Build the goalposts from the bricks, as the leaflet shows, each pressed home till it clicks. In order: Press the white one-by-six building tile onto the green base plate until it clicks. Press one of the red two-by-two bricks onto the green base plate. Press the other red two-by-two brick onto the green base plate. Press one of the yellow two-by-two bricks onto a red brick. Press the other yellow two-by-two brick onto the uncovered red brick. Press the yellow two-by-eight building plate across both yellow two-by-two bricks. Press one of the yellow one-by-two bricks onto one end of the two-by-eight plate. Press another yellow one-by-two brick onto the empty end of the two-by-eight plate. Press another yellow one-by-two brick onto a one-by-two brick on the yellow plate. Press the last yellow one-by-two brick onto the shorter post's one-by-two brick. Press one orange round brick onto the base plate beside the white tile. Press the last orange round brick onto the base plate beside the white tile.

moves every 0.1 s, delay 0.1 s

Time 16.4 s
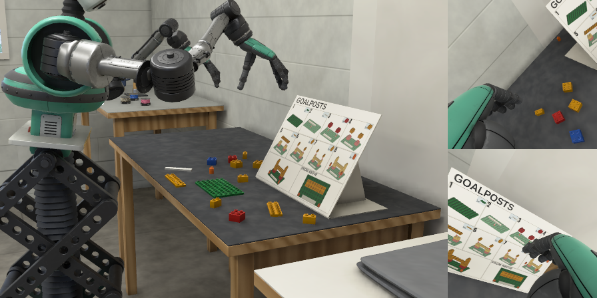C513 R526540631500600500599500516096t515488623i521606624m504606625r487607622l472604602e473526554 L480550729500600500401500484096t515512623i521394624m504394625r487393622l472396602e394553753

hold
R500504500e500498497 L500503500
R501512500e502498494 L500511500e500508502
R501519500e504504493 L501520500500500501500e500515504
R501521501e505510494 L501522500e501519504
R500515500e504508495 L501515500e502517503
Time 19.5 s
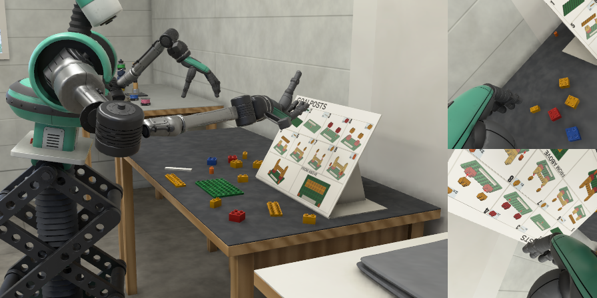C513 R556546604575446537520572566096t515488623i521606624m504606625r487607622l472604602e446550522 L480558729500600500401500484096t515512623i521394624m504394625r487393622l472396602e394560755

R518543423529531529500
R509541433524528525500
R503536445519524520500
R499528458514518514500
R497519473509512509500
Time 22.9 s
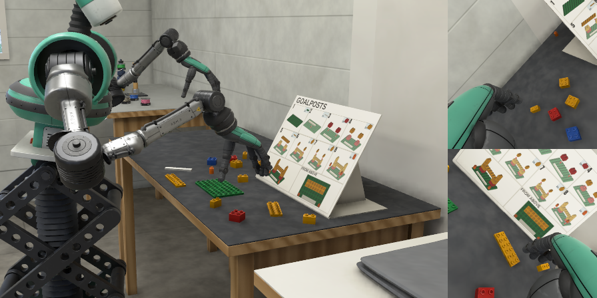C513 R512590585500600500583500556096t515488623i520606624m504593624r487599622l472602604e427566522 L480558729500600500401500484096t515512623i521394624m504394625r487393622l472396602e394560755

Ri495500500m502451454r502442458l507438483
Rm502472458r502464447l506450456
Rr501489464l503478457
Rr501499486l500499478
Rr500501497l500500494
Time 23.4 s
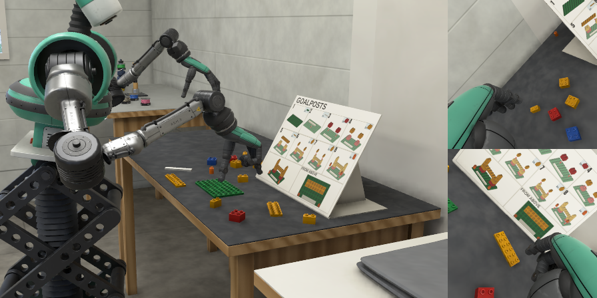C513 R512590585500600500583500556072t515488623i515605624m506544575r490540568l479538565e427566522 L480558729500600500401500484096t515512623i521394624m504394625r487393622l472396602e394560755

Rr500500498l501500498
Rl501500498
Rl501500498
Rl500500498 Li501500500r500505501
Lm501500500r500528499l501515506
Li502500500m502500500r501560478l505546502
Lr502557452l507562477
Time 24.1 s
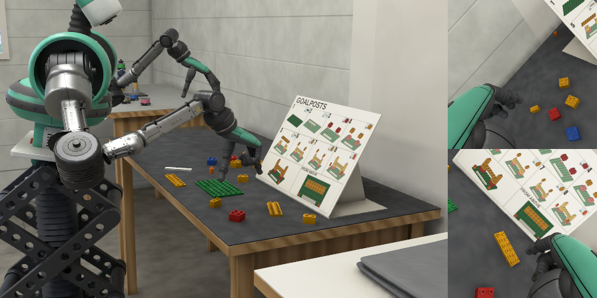C513 R512590585500600500583500556072t515488623i515605624m506544575r490540566l479539560e427566522 L480558729500600500401500484096t515512623i522395624m505394625r485429618l473417609e394560755

Lr505531448l505545454
Ll504516459
Ll501501482
Ll500499494
Ll500499497
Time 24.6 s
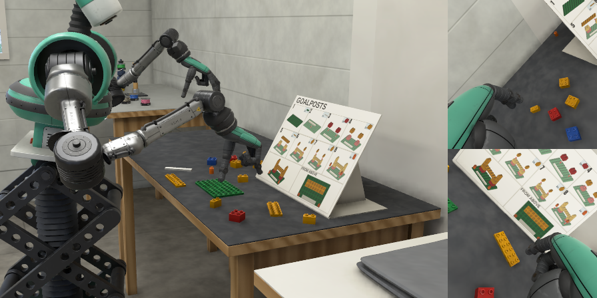C513 R512590585500600500583500556072t515488623i515605624m506544575r490540566l479538560e427566522 L480558729500600500401500484096t515512623i523394624m506394625r490460566l479461563e394560755

Ll501500498
Ll501500499
hold
R499500502t500503501i500491502 L501502500t500497501i500506501m500503500
R495501513500498500500t500509502i500486502 L507512500500501500500t500491501i500512501m500509500
R490502525500496500500t500511501i500484497 L515524501t500488501i501514501m500512500
R485504537500494500500t500512500i500488492 L522535503500502500500t500488500i501512500m500512500
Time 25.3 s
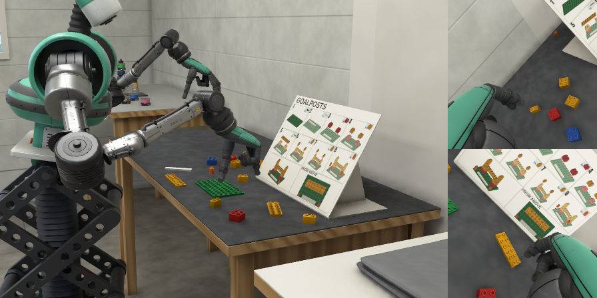C513 R511590587500600500582500557064t515491624i515597625m506544575r490540566l479538560e428567523 L481560729500600500401500485094t515508624i523402625m506398625r490460566l479461560e393561755

R482505544500492500500t500509497i500489485 L526542503500503500500t500489500i500511500m500512500
R481505548500491500500t500509492i501490486 L528546503500503500500t500488500i500511500m500512500
R480505550500491500500t500512484i501490491 L529547502500503499500t500486500i500511500m500512500
R480505551500492500500t501510485i502490497 L529547502500503499500t500488500i500505500m501512500
R479505550501492501500t501511490i501494499 L528547502500503499500t500492500i500505500m501505500
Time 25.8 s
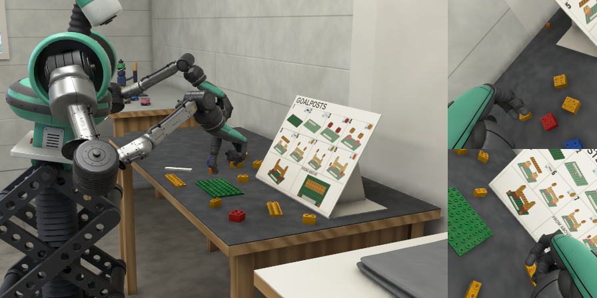C513 R500593612500600499572500569031t516513613i516574608m506544575r490540566l479538560e436575533 L496585730500600499401500490050t515486624i524422626m506420625r490460566l479461560e397568750

R479506550501491501500t501510496i501495500 L526547503501503499500t500498500m500505500
R480506550500491500500t501510499i500497500 L523544502501502499500t500502500i500501500m500501500
R480505550500491500500t500501499i501496499m500500499l500501499 L516538501t500495499i500504499m500505499r500500499l500500499
R479505550501492500500t500497500i500499500 L509528501500501499500t500498500i500501500m500501500r499500500l499500500
R479505550501492500500t500501500 L503515501t500495500i500503500m500502500r500500499l500500499
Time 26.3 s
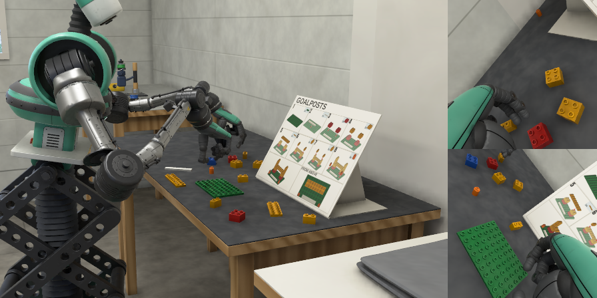C513 R489596639500600499561501580016t517524606i518566607m506544574r490540566l478539560e444583551 L508607731500600500400500494038t515480624i524427625m507427625r490460566l479461559e401575745

R479505549500491500500 L501505500t500501500i500499500m500499500r500500501l500500501
R479505549500491500500t500504500 Lm500499500l501500500
R480505550501492500500t500504498i501495498m500500499r500500499l501500499
R480505550501492500500t500501500i499500500m500500501r500500501l501500500
R479505550501491500500i499501500m500500501r500500501
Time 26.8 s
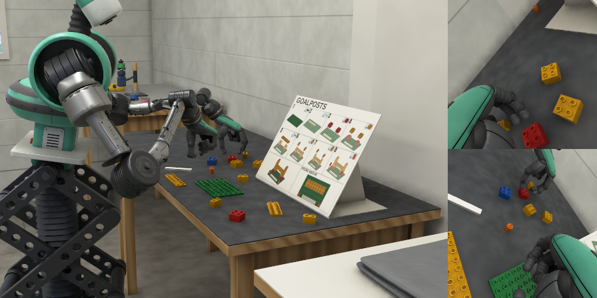C513 R478599665500600499548501588012t517527605i518564607m506544573r490540565l479539559e449587571 L508610732500600500400500494039t515480624i524427625m506426625r490460566l479461560e401575744

R479505550501491500500
R479505549501491500500i500501500
R480507548500492500500
R480511547500492500500
R482517544501492500500e501493530
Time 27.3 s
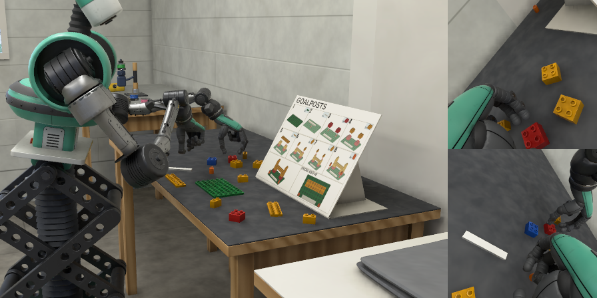C513 R468602689500600499534501594013t517527606i517567607m506544574r490540566l479539559e450586589 L508610732500600500400500494039t515480624i524426625m506426625r490460567l479461560e401575744

R485522537502494500500e509488520
R491525524501496500500e512488508
R496524511501498500500e509492501
R499514503e505497497
R500505499
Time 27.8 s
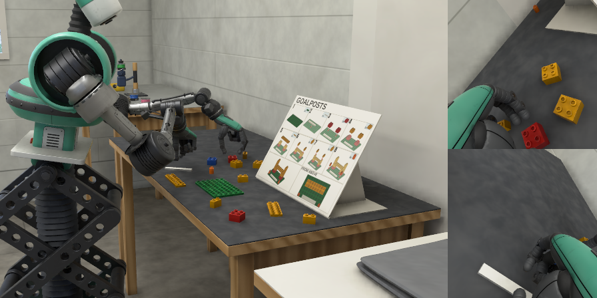C513 R461613705500600499525501597013t517527606i517567607m506544574r490540566l479539559e454581599 L508610732500600500400500494039t515480624i524426625m506426625r490460567l479461560e401575744

hold
hold
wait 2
R500501500
R499503500
R499505499
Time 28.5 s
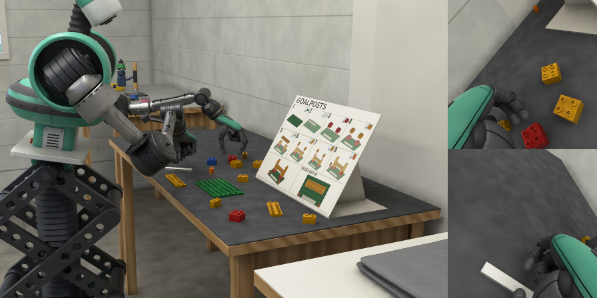C513 R461615705500600500525500597013t517527606i517567607m506544574r490540566l479539559e454581598 L508610732500600500400500494039t515480624i524426625m506426625r490460567l479461560e401575744

R499506499
R499506499
R499505499
R499505499500499500500
R499505499
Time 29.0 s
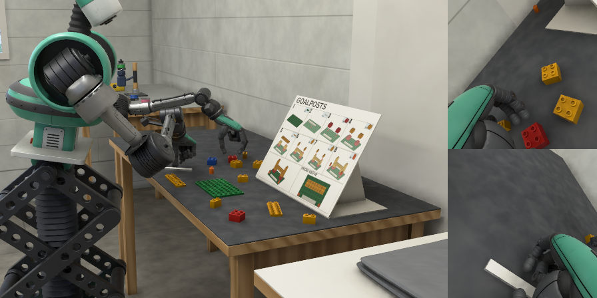C513 R461618705500600500525500597013t517527606i517567607m506544574r490540566l479539559e453582597 L508610732500600500400500494039t515480624i524426625m506426625r490460567l479461560e401575744

R499505500
R500505500
R500504500
R500504499
R500503500
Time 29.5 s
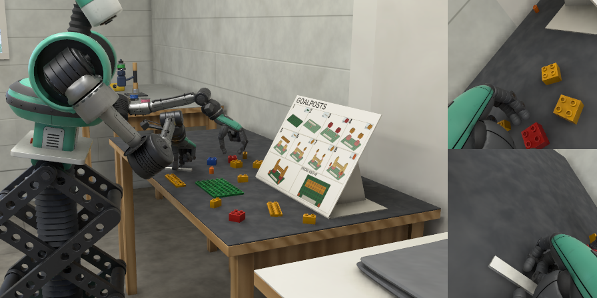C513 R461621705500600500524500597013t517527606i517567607m506544574r490540566l479539559e453583597 L508610732500600500400500494039t515480624i524426625m506426625r490460567l479461560e401575744

R500503500
R500503500
R500504500
R500505500i500500501
R500499500
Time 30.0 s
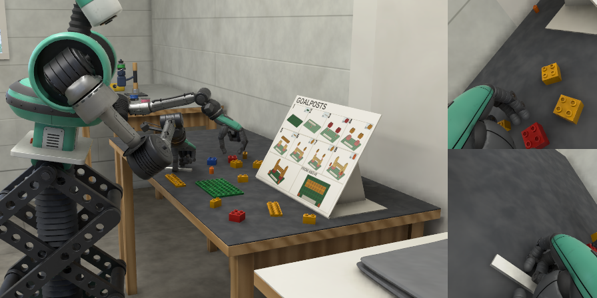C513 R461622705500600500524500597013t517527606i518566607m506544574r490540566l479539559e452583597 L508609732500600500400500494039t515480624i524426625m506426625r490460567l479461560e401575744

R500499499
hold
Ri499501501
hold
hold
Rt500504500i500496500
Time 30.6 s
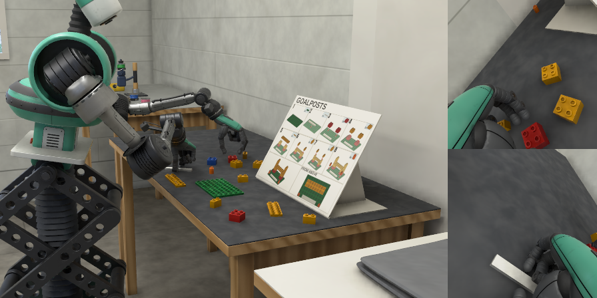C513 R461622705500600500524500597013t517527606i517567608m506544574r490540566l479539559e452583597 L508609732500600500400500494039t515480624i524426625m506426625r490460567l479461560e401575744

Rt501505500i501495500
Ri501495500
Ri500495500
Rt500502500i500495500
Ri501495500
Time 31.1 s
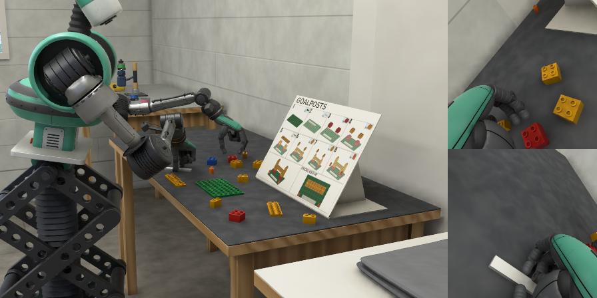C513 R461622704500600500524500597005t518532606i518561608m506544574r490540566l479539559e452583597 L508610732500600500400500494039t515480624i524426625m506426625r490460567l479461560e401575744

Rt500499500i500499500
Rt500501498i500498498m500500498r500500498l500500499
Rt501504497i501496497m500500497r500500497l500500497
Rt501505498m500500497r500500497
R500499500t500506498i501494498m500500497r500500497l501500497
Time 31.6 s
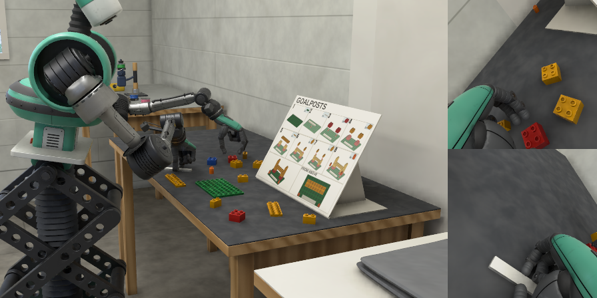C513 R461622704500600500524500597004t518532606i519559607m507544572r490540564l479539557e452583597 L508610732500600500400500494039t515480624i524426625m506426625r490460567l479461560e401575744

R500496500t500505498m500500497r500500497
R500491500m500500497r500500497l501501498
R501486498500501500500m500500497r500500497l500500498
R503482492500504500500
R509479479500509500500m500500497r500501497l500500498
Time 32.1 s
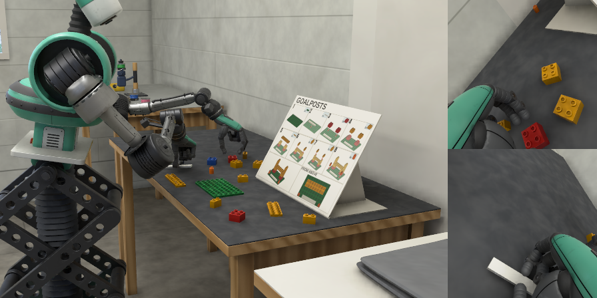C513 R461618704500600500525500597004t518533606i518559608m507544567r490540560l479540554e453583597 L508610732500600500400500494039t515480624i524426625m506426625r490460567l479461560e401575744

R514479467500515500500
R518483459500518500500m500500497l500501498
R520488455500520500500
R520491454499521500500m500501498r500501499l500501499
R520493453499521500500
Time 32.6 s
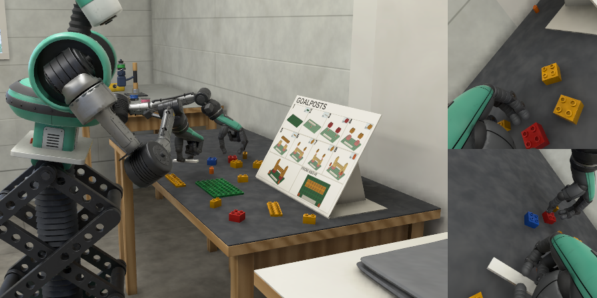C513 R471608682500600501556500583004t518533606i518559608m507544563r490541557l478541551e453585580 L508610732500600500400500494039t515480624i524426625m506426625r490460567l479461560e401575744

R520494453499521500500e495501467
R521495453499521500500r499502499l500501500e495499468
R521496453499521500500e493499470
R520499454499521500500e491499471
R519504456499520500500e490499472
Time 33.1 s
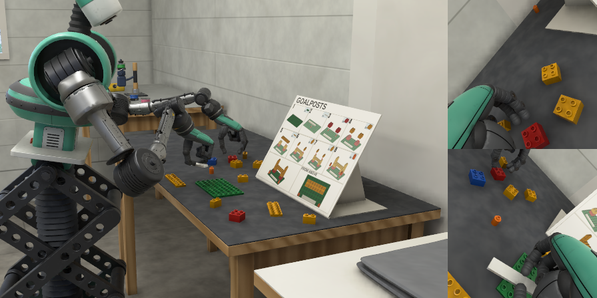C513 R482606658500600501583500556004t518533606i518559608m507545563r490543556l478542551e449585563 L508610732500600500400500494039t515480624i524426625m506426625r490460567l479461560e401575744

R517508462499517500500
R511514473499512499500
R506517485499506499500
R502511494
R501503499500501500500
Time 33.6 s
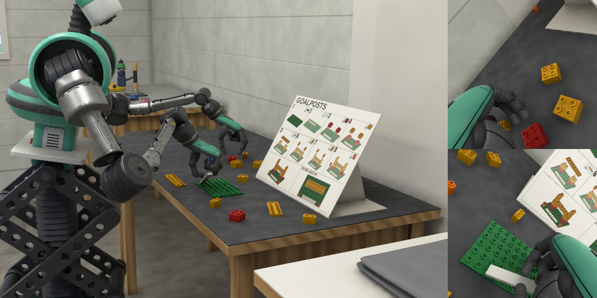C513 R487612646500600500592500540004t518533606i518559608m507545563r490543556l478542551e444585555 L508610732500600500400500494039t515480624i524426625m506426625r490460567l479461560e401575744

hold
hold
hold
R500500501500499500500
R501500503500498500500
R502501504500497500500
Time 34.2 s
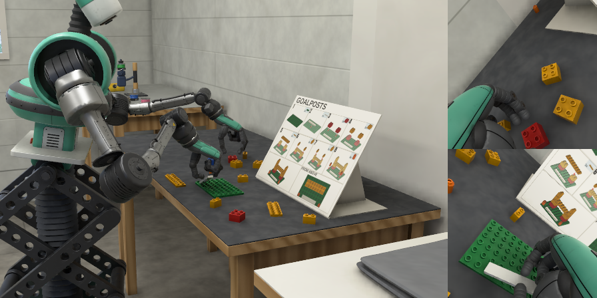C513 R487612646500600500592500540004t518533606i518559608m507545563r490543556l478542551e445585555 L508609732500600500400500494039t515480624i524426625m506426625r490460567l479461560e401575744

R501502503
R500504501
R500506499
R500506498
R500506498
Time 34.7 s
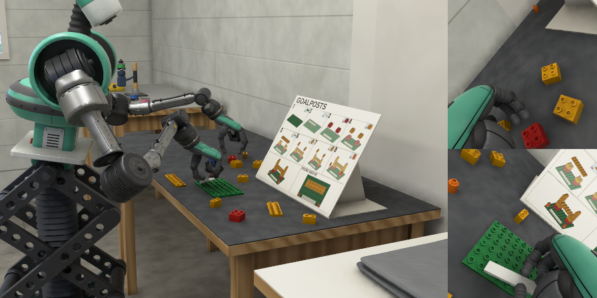C513 R488614647500600500591500542004t518533606i518559608m507545563r490543556l478542551e444585555 L508610732500600500400500494039t515480624i524426625m506426625r490460567l479461560e401575744

R500505499
R500505499
R500505499
R500506499
R500506499
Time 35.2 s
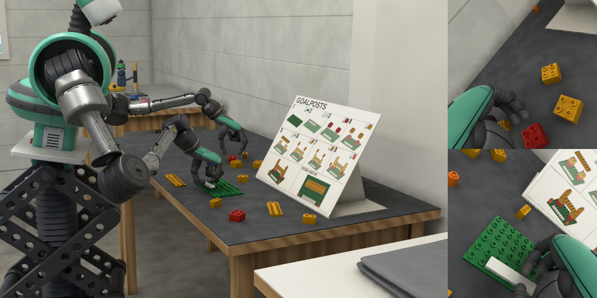C513 R488617646500600500591500542004t518533606i518559608m507545563r490543556l478542551e443586554 L508610732500600500400500494039t515480624i524426625m506426625r490460567l479461560e401575744

R500505499
R500500500
hold
hold
hold
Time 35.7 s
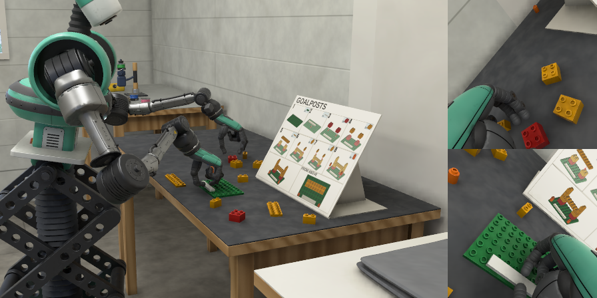C513 R488618646500600500591500542004t518533606i518559608m507545563r490543556l478542551e443586554 L508610732500600500400500494039t515480624i524426625m506426625r490460567l479461560e401575744

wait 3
R500498500
R500496500
R500494500
R500493500
R500494499500499500500
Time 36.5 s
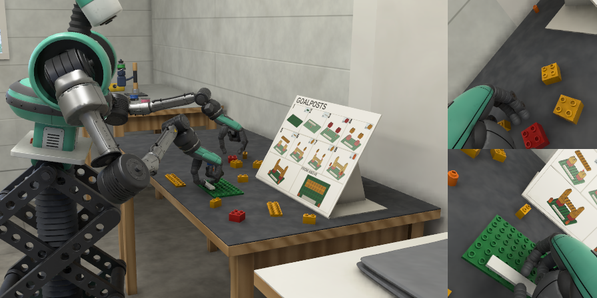C513 R488617646500600500591500542004t518533606i518559608m507545563r490543556l478542551e443586554 L508610732500600500400500494039t515480624i524426625m506426625r490460567l479461560e401575744

R500498498500498500500
R500502498500497500500
R500504499
R500505499
R500505500
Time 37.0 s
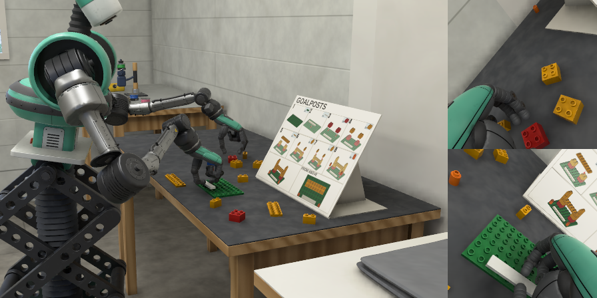C513 R488617646500600500589500545004t518533606i518559608m507545563r490543556l478542551e443585553 L508610732500600500400500494039t515480624i524426625m506426625r490460567l479461560e401575744

R500505500
R500504500
R500504500
R500506499
R500499500
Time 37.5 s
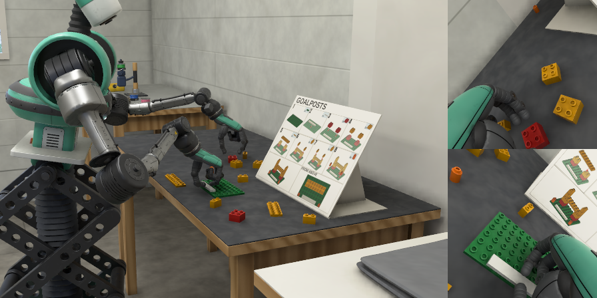C513 R488619646500600501589499545004t518533606i518559608m507545563r490543556l478542551e442585553 L508609732500600500400500494039t515480624i524426625m506426625r490460567l479461560e401575744

hold
hold
hold
hold
hold
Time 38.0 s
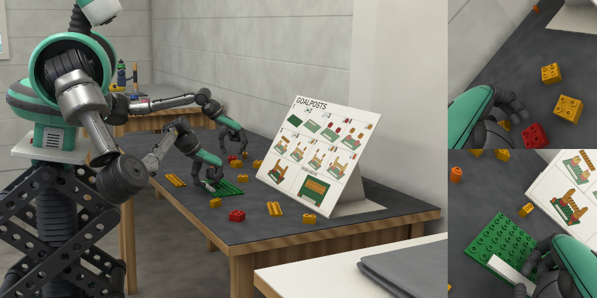C513 R488618646500600500589500545004t518533606i518559608m507545563r490543556l478542551e443585553 L508610732500600500400500494039t515480624i524426625m506426625r490460567l479461560e401575744

R499487502i501493496
R498476508
R494472523
R489477537
R486484547
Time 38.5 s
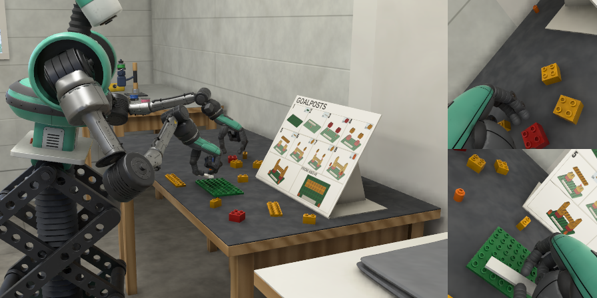C513 R485609654500600500589500545004t518533606i518559608m507545563r490543556l478542551e447586563 L508609732500600500400500494039t515480624i524426625m506426625r490460567l479461560e401575744

R484491552
R484496553e507500552
R484499552e505497550
R484501552500500500500e501496549
R484503552e503490547
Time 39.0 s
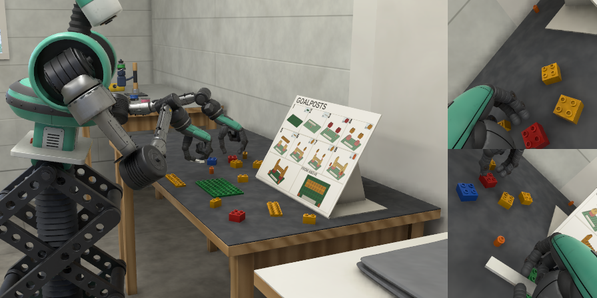C513 R477607682500600500589500545004t518533606i518559608m507545563r490543556l478542551e450587590 L508610732500600500400500494039t515480624i524426625m506426625r490460567l479461560e401575744

R485505551e511481541
R486509546e515476535
R490516532e512481523
R495519518e508488512
R498513507e504495504
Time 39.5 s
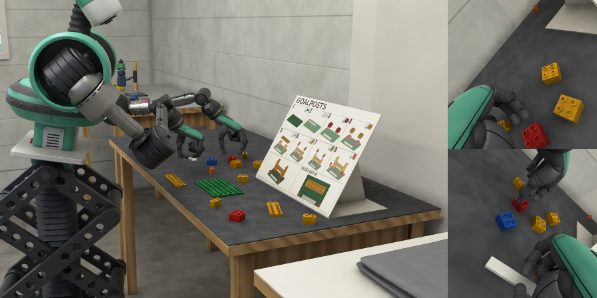C513 R471612701500600499590500545004t518533606i518559608m507545563r490543556l478542551e454578605 L508610732500600500400500494039t515480624i524426625m507426625r490460567l479461560e401575744

hold
R500500500
hold
hold
R499502500
R499504500e504496499
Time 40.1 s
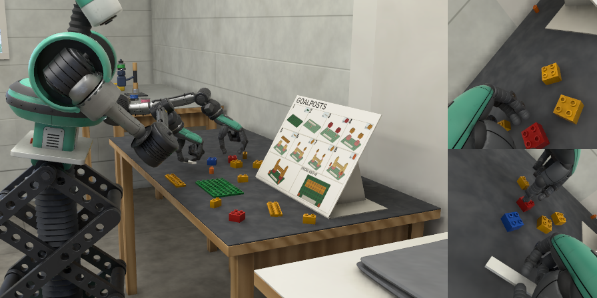C513 R471614703500600500589500545004t518533606i518559608m507545563r490543556l478542551e455577606 L508610732500600500400500494039t515480624i524426625m506426625r490460567l479461560e401575744

R500505500e507494499
R500504500e506494499
R500504500e505496499
R500504500e505495499
R500505500e505495499
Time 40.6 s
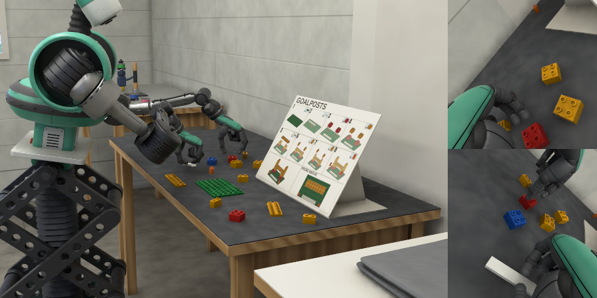C513 R471617703500600500589500545004t518533606i518559608m507545563r490543556l478542551e458575606 L508610732500600500400500494039t515480624i524426625m507426625r490460567l479461560e401575744

R500505500e504495499
R500505500e502498499
R500504500
R499505500
R500505500
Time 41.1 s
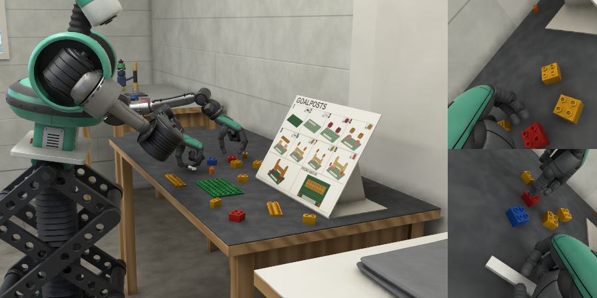C513 R471620703500600499590500545004t518533606i518559608m507545563r490543556l478542551e459573606 L508610732500600500400500494039t515480624i524426625m506426625r490460567l479461560e401575744

R500505500
R500504500
R500503500
R500500500
hold
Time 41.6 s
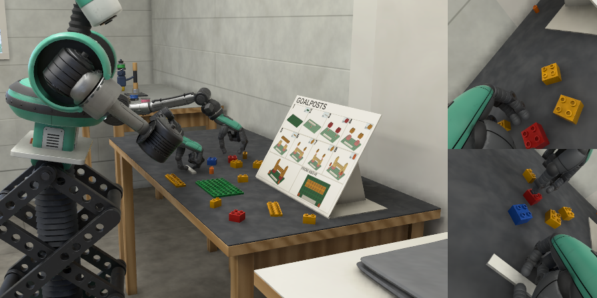C513 R471621703500600500589500545004t518533606i518559608m507545563r490543556l478542551e458574606 L508609732500600500400500494039t515480624i524426625m506426625r490460567l479461560e401575744

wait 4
Rt499503499i501496498
Rt500501500i500499500
Rt500499500i500501500
Rt500498500i500502500
Rt500497500i500503500
Rt499494500i499507500m500499504r500499502l500499501
